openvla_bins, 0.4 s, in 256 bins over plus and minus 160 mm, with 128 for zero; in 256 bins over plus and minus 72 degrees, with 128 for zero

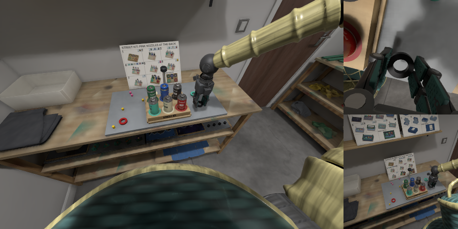R 167 -74 685, 0 64 77, 98 -17 14, 42. Camera 1379, 0 -65 -76

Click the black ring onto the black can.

102 72 94 128 128 128 73
